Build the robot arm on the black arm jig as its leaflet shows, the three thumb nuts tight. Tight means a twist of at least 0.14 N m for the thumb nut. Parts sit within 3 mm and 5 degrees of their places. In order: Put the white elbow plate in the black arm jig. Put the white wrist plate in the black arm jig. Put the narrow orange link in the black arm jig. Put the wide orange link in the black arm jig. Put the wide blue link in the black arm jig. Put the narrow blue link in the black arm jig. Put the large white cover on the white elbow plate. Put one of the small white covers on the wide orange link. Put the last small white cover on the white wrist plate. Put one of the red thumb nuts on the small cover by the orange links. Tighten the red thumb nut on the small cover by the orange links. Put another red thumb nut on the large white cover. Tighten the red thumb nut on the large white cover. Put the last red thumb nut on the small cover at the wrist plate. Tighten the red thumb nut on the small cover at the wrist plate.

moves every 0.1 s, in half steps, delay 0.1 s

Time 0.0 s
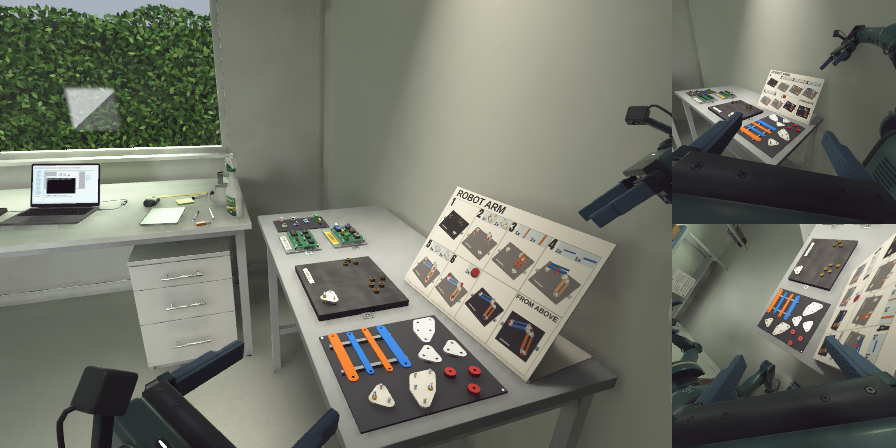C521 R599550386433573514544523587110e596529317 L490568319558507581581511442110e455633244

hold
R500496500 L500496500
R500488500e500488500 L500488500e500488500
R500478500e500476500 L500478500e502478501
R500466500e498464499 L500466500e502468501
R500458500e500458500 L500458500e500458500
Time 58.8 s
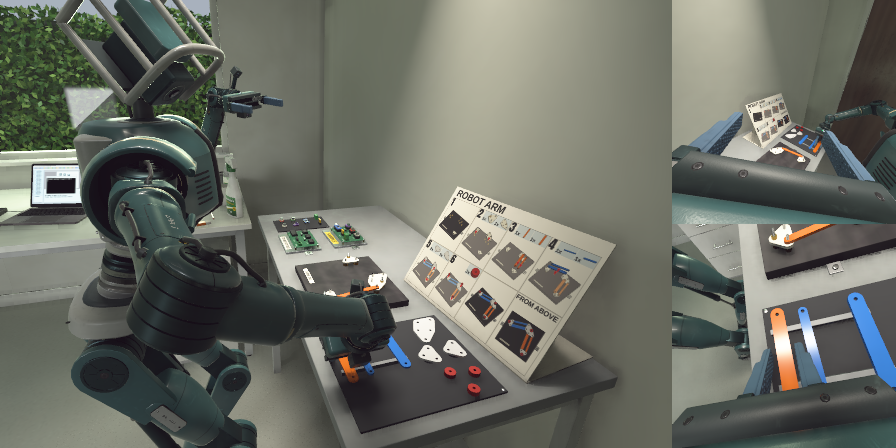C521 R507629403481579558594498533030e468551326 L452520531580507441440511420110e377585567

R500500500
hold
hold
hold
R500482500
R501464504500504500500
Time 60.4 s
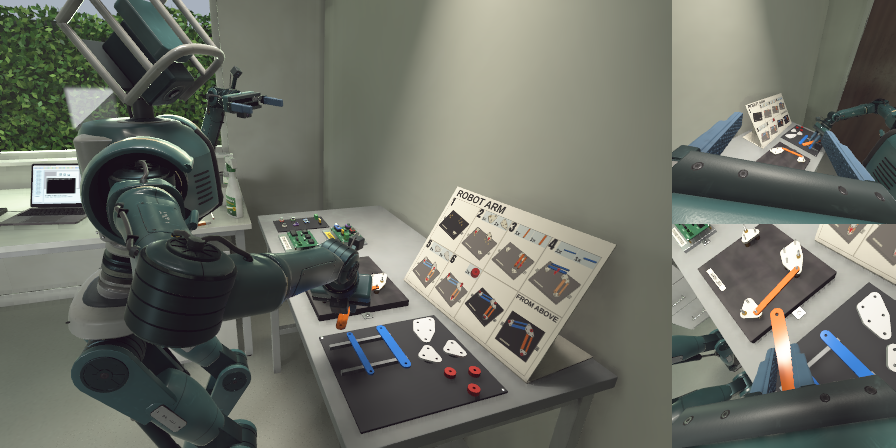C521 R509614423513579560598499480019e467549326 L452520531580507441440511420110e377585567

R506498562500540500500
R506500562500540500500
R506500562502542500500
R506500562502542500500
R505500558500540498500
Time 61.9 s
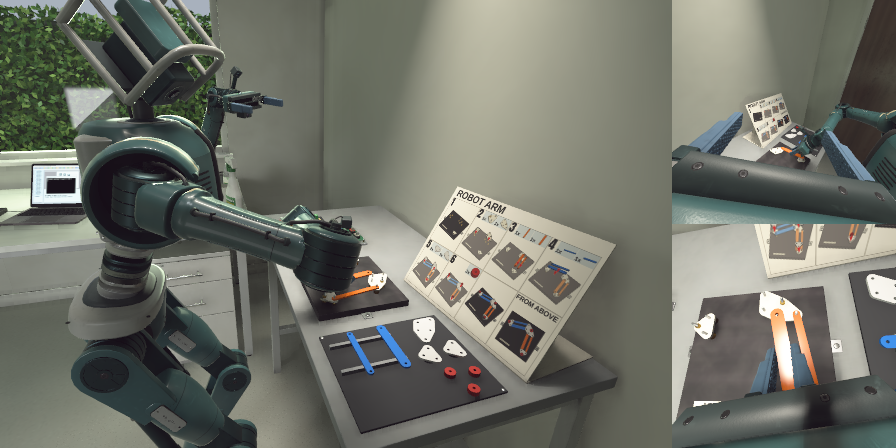C521 R511618461554579531549501413019e500562371 L452520531580507441440511420110e377585567

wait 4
R507504503498500500500
R513508508
R514510510
R511512508500498502500
R507512503
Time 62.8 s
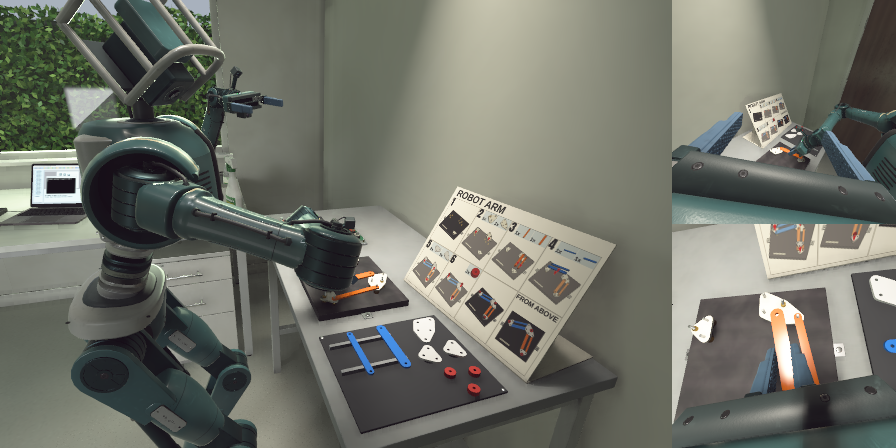C521 R513619462553579530549501413019e500562373 L452520531580507441440511420110e377585567

R502512502
R500512500
R500512500
R500512500
R500514500
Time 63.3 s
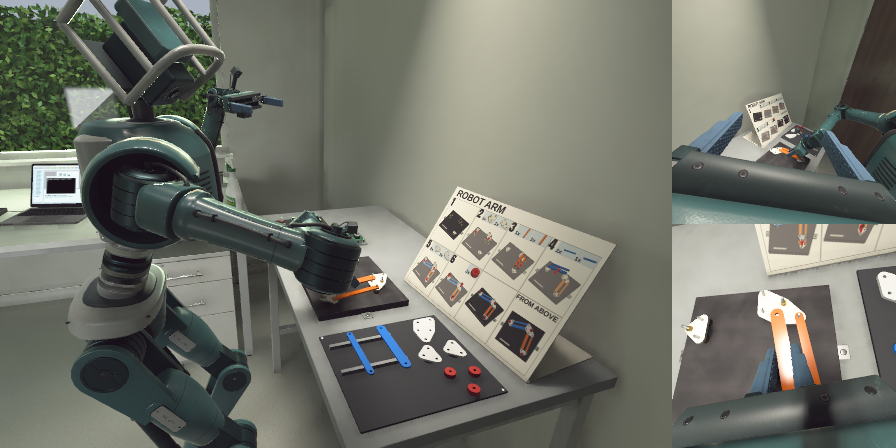C521 R514622463552579531549501413019e500564373 L452520531580507441440511420110e377585567

R500514500
R500512500e501500504
R500506500
hold
hold
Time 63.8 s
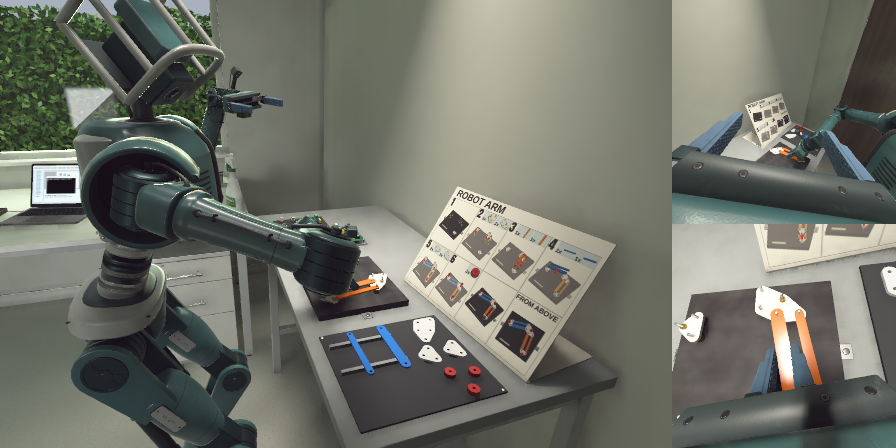C521 R514625463552579531549501413019e500564373 L452519531580507441440511420110e377585567

R498506498498500500514
R498506498498500500507
hold
hold
R502490500
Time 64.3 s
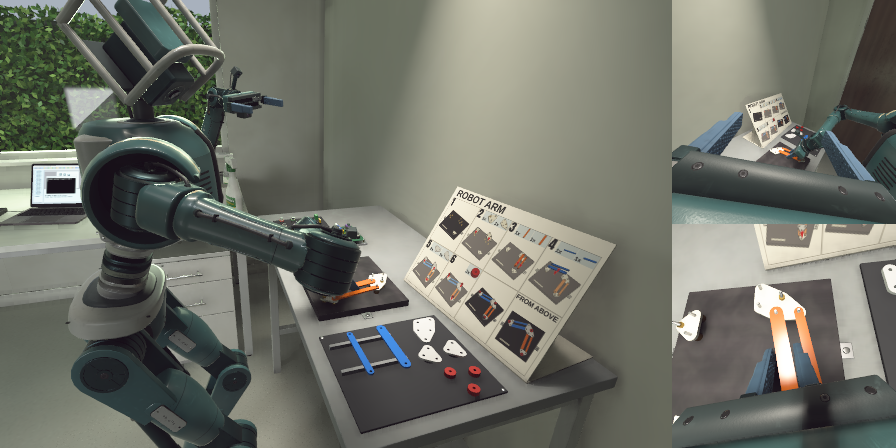C521 R514626463552580531549501413026e500565374 L452520531580507441440511420110e377585567

R502474498
R505460491502494500500
R508458485502482500500
R514460471502472500500
R520466458500464502500
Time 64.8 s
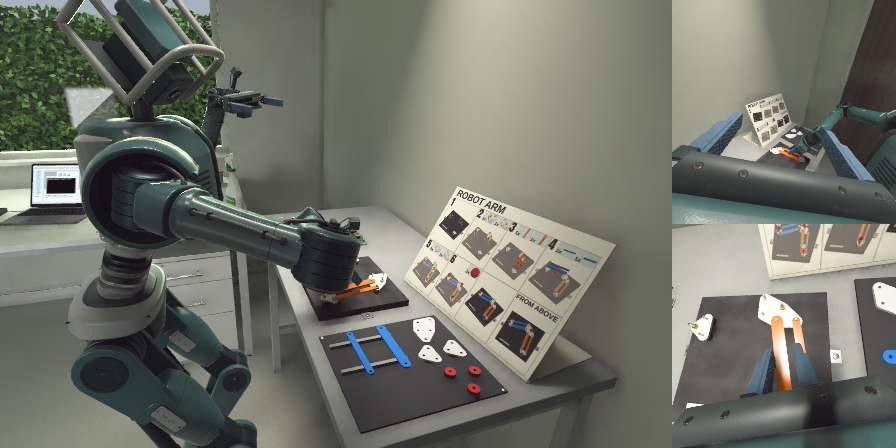C521 R515618460550579536557501418026e499561369 L452520531580507441440511420110e377585567

R522474450500462500510
R518486450502460500500e463462421
R517494453502460502500
R520498450502462502500
R522500446502462500500
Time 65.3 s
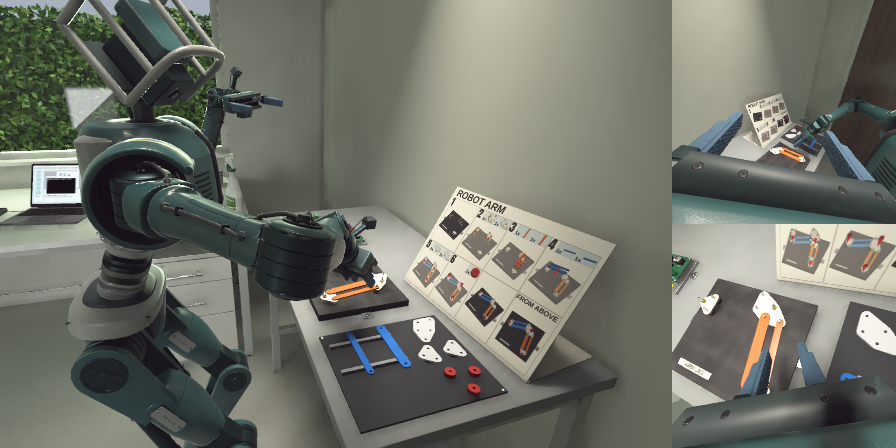C521 R520613449537579550579502439036e491551349 L452520531580507441440511420110e377585567

R521500442502460500500
R521500442502460500500
R521500442502460500500
R521500440502460500500
R519500442502460500500
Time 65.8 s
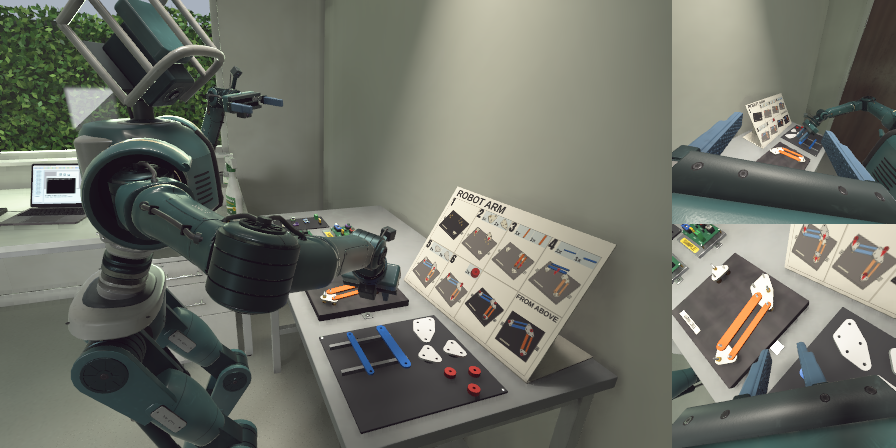C521 R526613432516577562596501473036e482548337 L452519531580507441440511420110e377585567

R517502445502458500500
R516504449502458500500
R516510449502460500500
R516516449502460500500
R514524451502462498500
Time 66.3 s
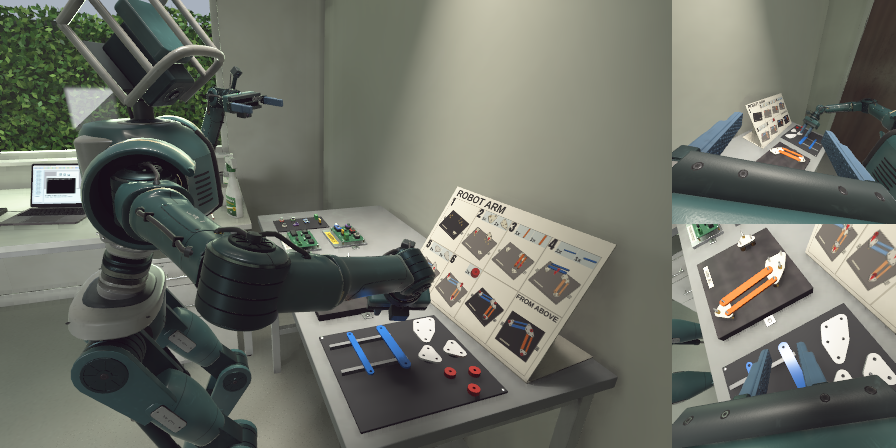C521 R531614419496576565600501505036e479551335 L452520531580507441440511420110e377585567

R512530460502466498500
R509530470502474500500
R507522479502482500500
R502514488500490500500
hold
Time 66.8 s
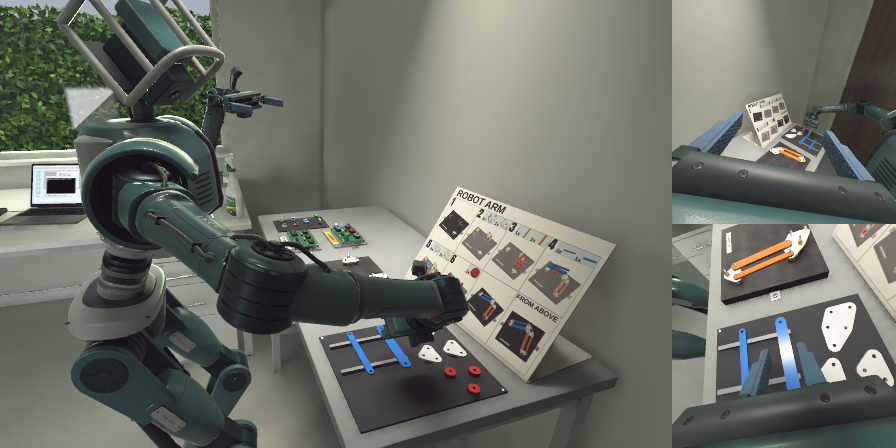C521 R534621409479575563595499532036e483555339 L452520531580507441440511420110e377585567

R500502500500498500500
hold
hold
hold
R499512508498500498500
R498522514e508502509
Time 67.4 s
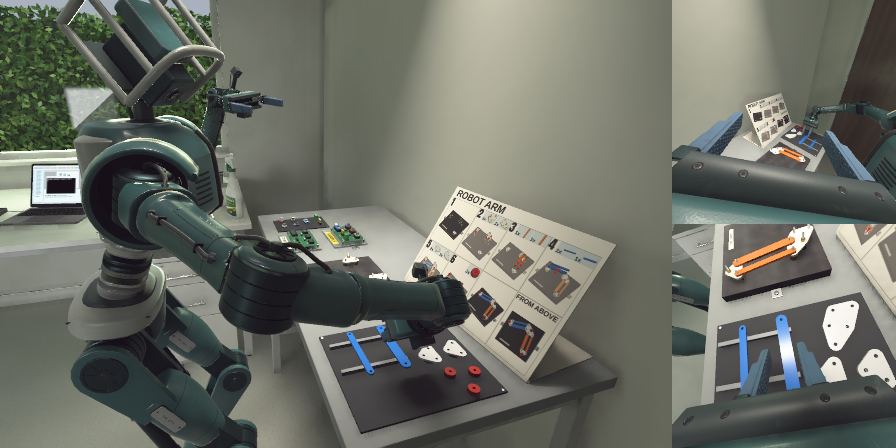C521 R534621409479575562594499533036e484556340 L452520531580507441440511420110e377585567

R497528517500500498500e508502511
R498526512
R497526507
R498524502
hold
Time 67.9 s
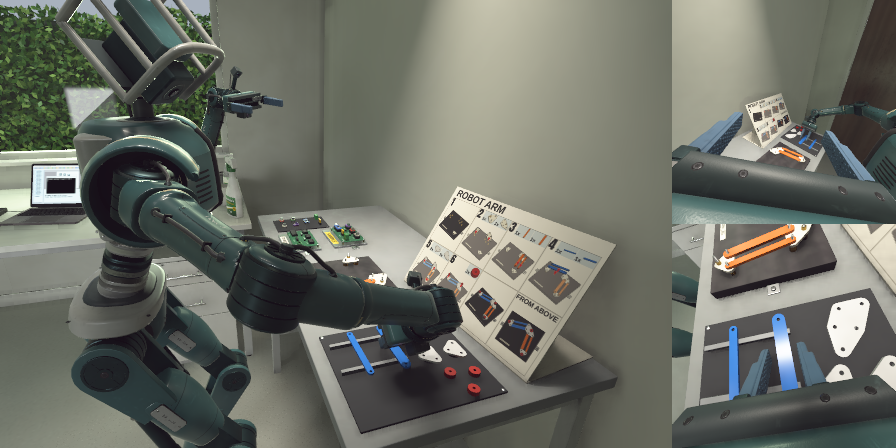C521 R534628412479576562594499533036e485557342 L452520531580507441440511420110e377585567

R500504500
hold
R500500500500500500464
hold
hold
hold
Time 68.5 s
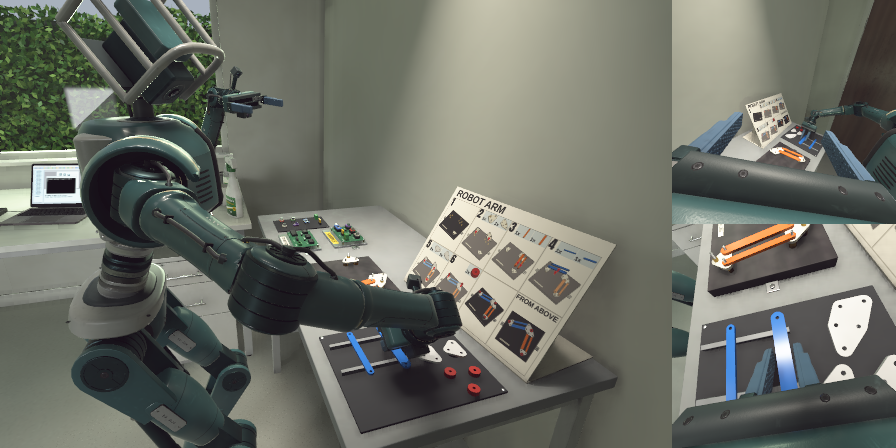C521 R534629413479576562594498533022e485558343 L452520531580507441440511420110e377585567

hold
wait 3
R500484502
R499464506
R496446523500496500500
R493438544500492500500
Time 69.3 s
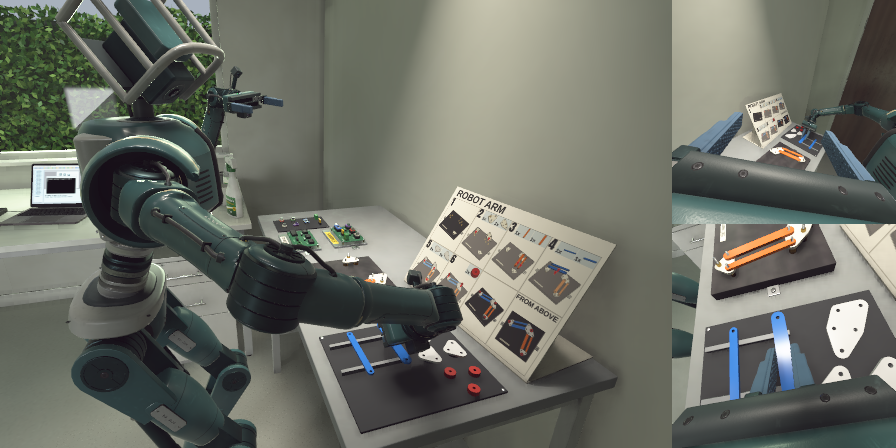C521 R534626413480576562594498533019e485557342 L452520531580507441440511420110e377585567

R489444571500488500500
R484458592500486500500
R483478606500486500500e539492554
R481492610500486500500e543496566
R481498610500486500500e542500574
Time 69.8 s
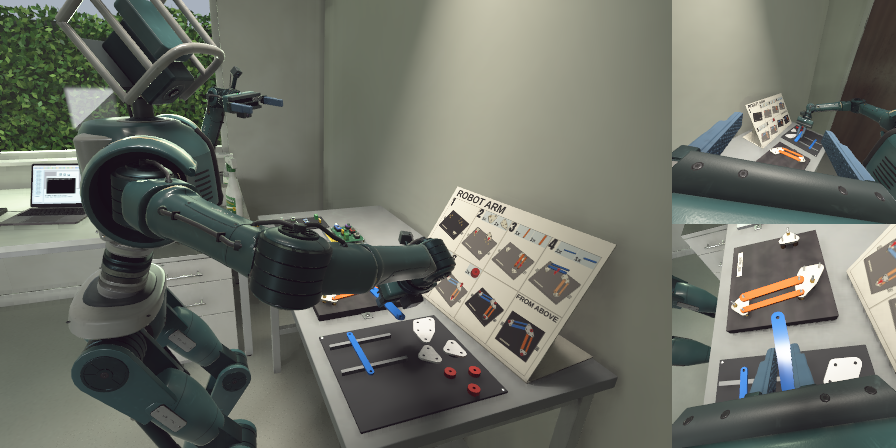C521 R530614432473576560591498542019e491553349 L452520531580507441440511420110e377585567

R481500608500486498500
R481500610500486498500
R481500610500486498500
R481504610500486500500
R483506606500486500500
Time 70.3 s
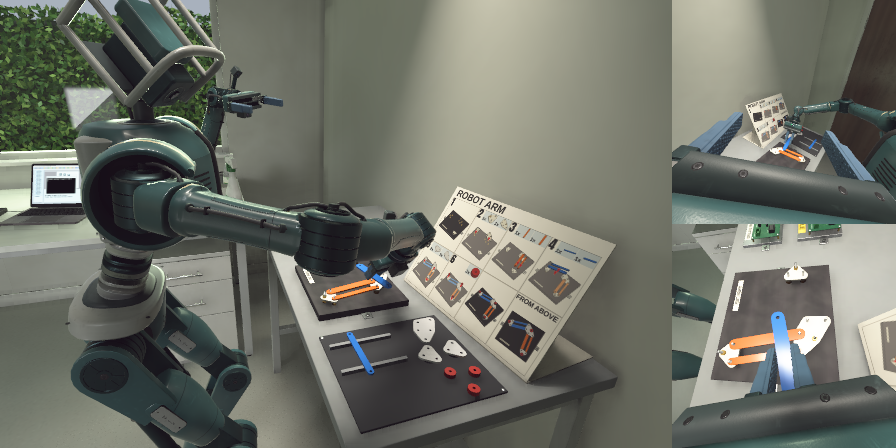C521 R525613461466576555584498554019e501554371 L452519531580507441440511420110e377585568

R483512596502488500500
R486516579502492498500
R491518556500494498500
R494516537500496498500
R497510517
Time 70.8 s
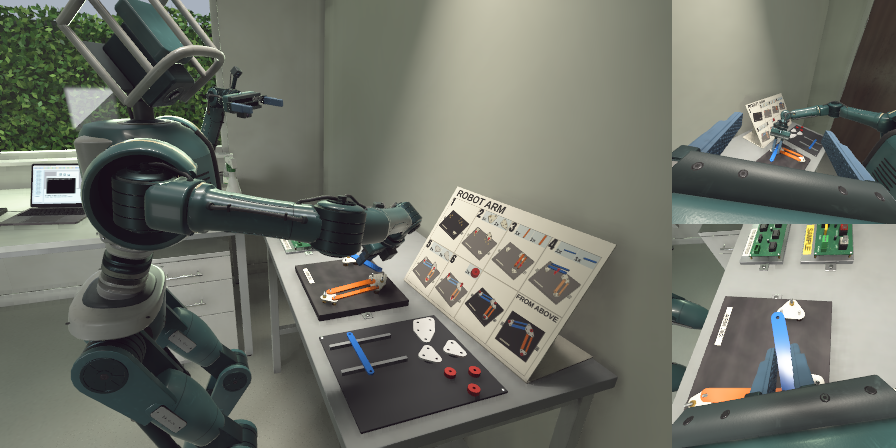C521 R521616483461576552579498562019e503558393 L452520531580507441440511420110e377585567

hold
hold
R500500500
hold
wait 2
R495502507500498502500
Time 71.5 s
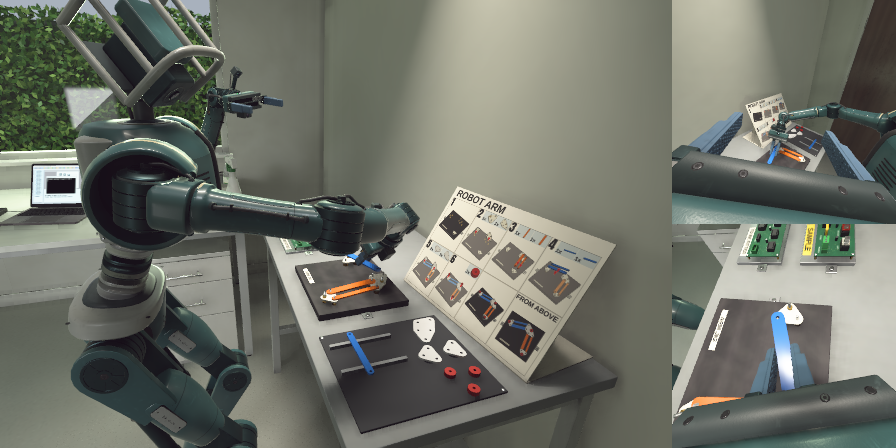C521 R520618486461576551578498563019e503559395 L452520531580507441440511420110e377585567

R490504514e498496512
R488506516
R492508511
R495512507
R498512502
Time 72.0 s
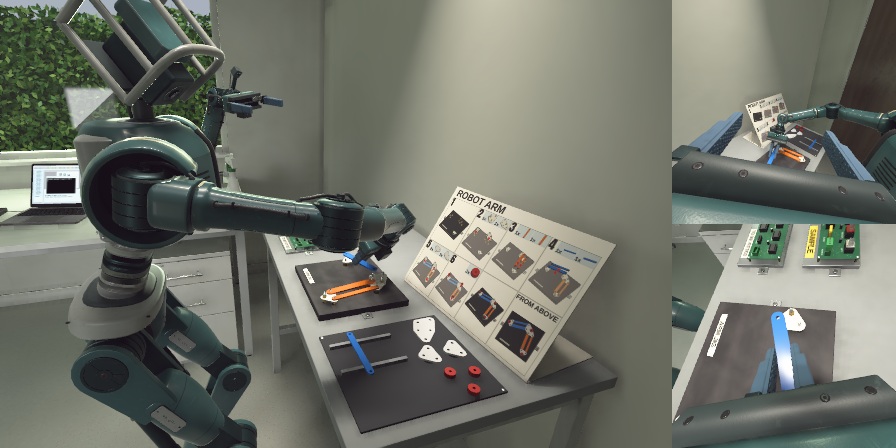C521 R518620489460576551577498564019e503559398 L452520531580507441440511420110e377585567

R498512500
R500512500
R500512500
R500512500
R500514500
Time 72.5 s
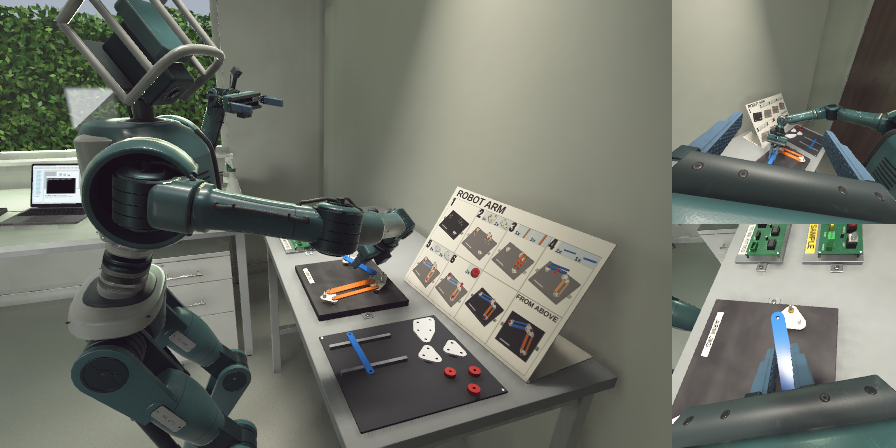C521 R518622489459576551577498563019e503561399 L452520531580507441440511420110e377585567

R500516500
R500510500
hold
hold
hold
R500504500498500500515
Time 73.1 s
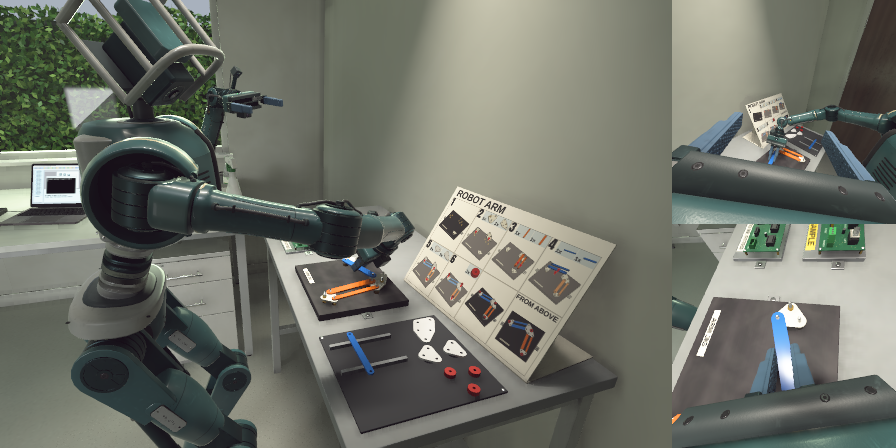C521 R518624489459575552577498563019e502562399 L452520531580507441440511420110e377585567

R500504500498500500508
R500500500
hold
R502490498
R501474496
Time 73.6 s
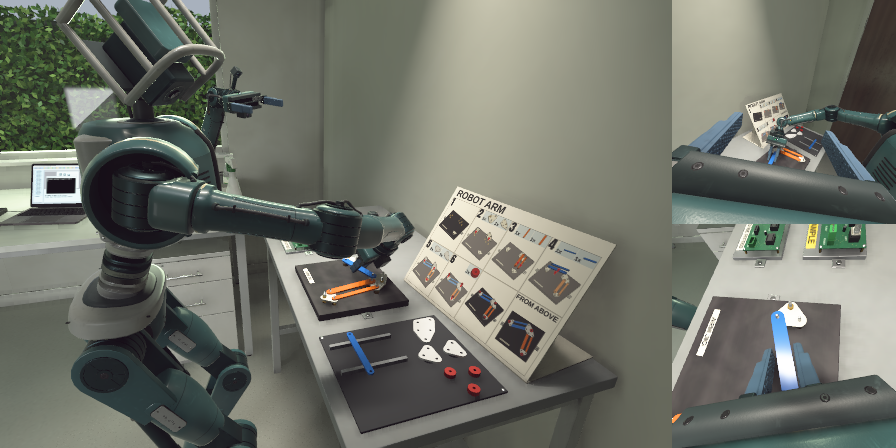C521 R518625489459576551577499563027e502562399 L452520531580507441440511420110e377585567

R499458482500502500500
R500450460500506500500
R501454433500510500500
R500464409500512500500
R497478395500512500505
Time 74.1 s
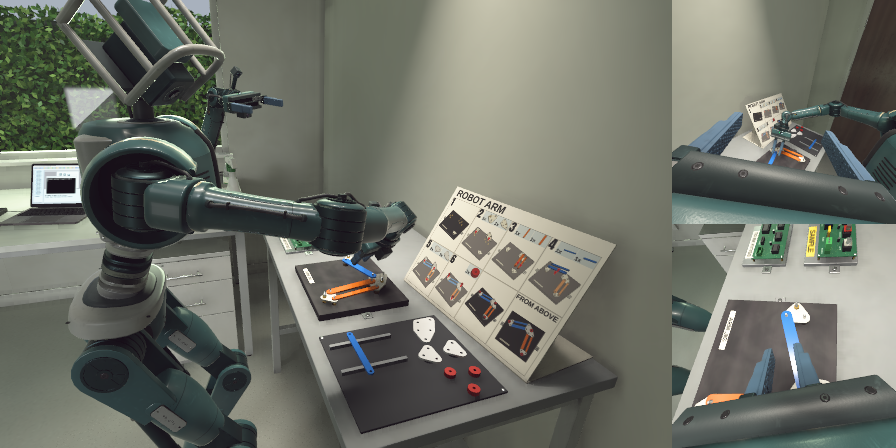C521 R518615481462576553580498560027e503556388 L452520531580507441440511420110e377585567

R499488391500512502500e479480394
R499498391498512502500
R498500389498512502497
R496500389500512502500
R498500389500512502500
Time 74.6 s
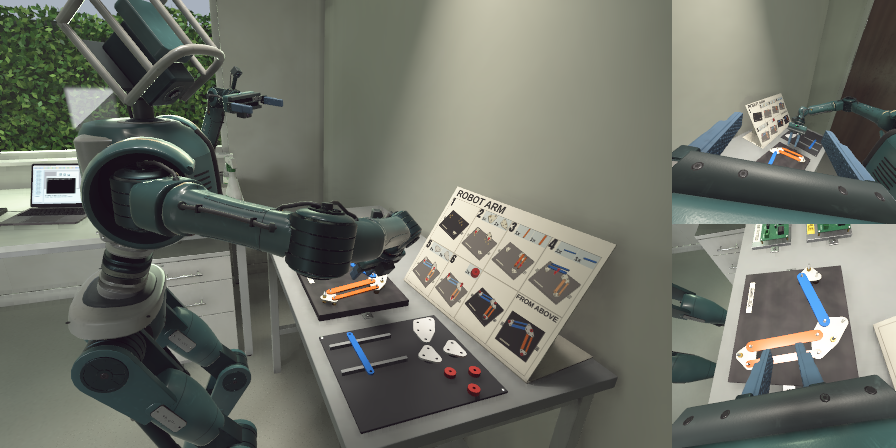C521 R518612453468576556586499551029e497551359 L452520531580507441440511420110e377585567

R499500391500510500500
R499500391498510500500
R498506389498512500500
R497514391500512502500
R497522403500512502500
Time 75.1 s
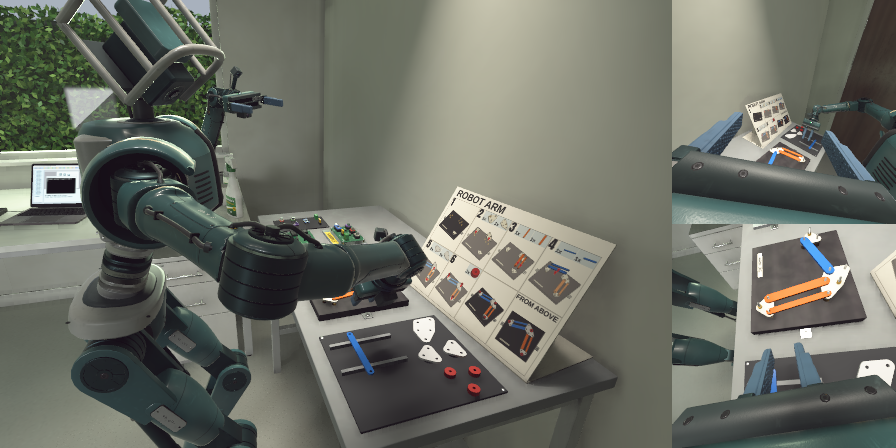C521 R518612427474576559591499542029e482551337 L452520531580507441440511420110e377585567

R499532417498510500500e460496466
R500534437498506500500
R499530458500504500500
R500520476500504500500
R500510490
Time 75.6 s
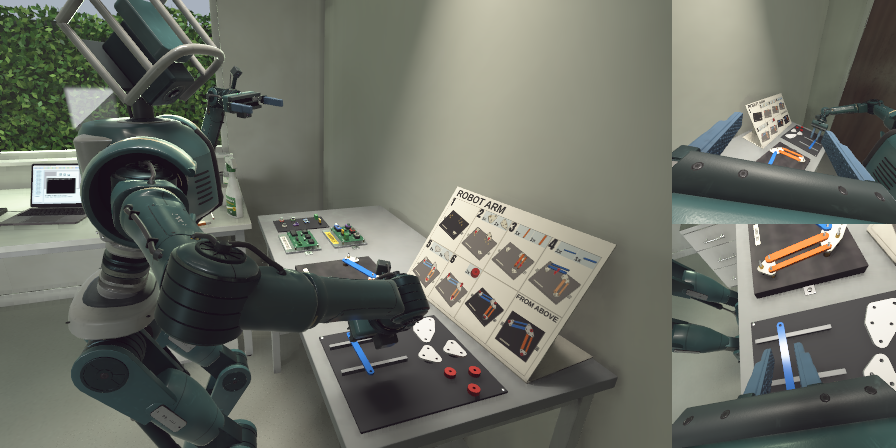C521 R517619404479576561594499534029e472551329 L452520531580507441440511420110e377585567

hold
hold
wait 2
R497512509
R494522515
R492530515
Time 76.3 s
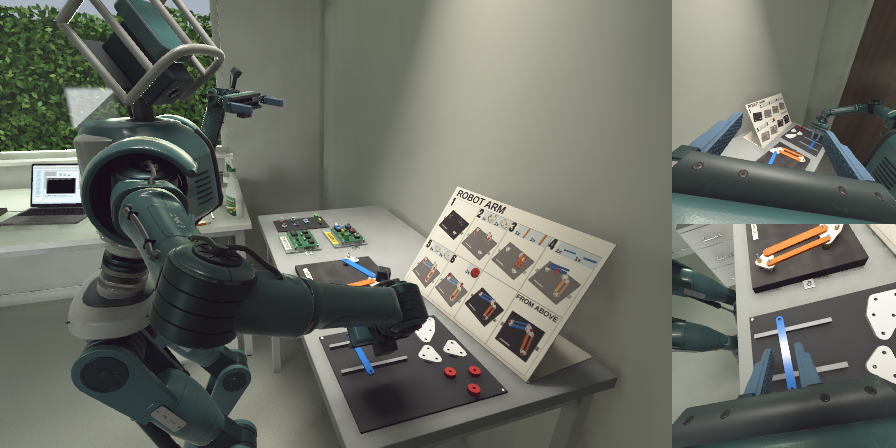C521 R517621403480576561595499532029e471552329 L452520531580507441440511420110e377585567

R494530513
R497528507
R498522502
R500512500
hold
